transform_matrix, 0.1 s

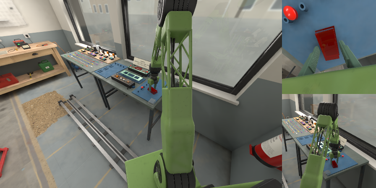R 718 -153 851, 0 0 -100, 38 -93 0, 60. Base. Head -16 42. Camera 21 171 1474, 71 -20 -67, -28 -96 0
matrix: 0.926 0.378 -0.001 0.718 0.378 -0.926 0.002 -0.153 0.000 -0.003 -1.000 0.851; gripper: 0.060
base: 0.000 0.000 0.000
head: -0.279 0.735

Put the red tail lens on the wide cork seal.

matrix: 0.926 0.378 0.000 0.718 0.378 -0.926 0.002 -0.153 0.001 -0.002 -1.000 0.844
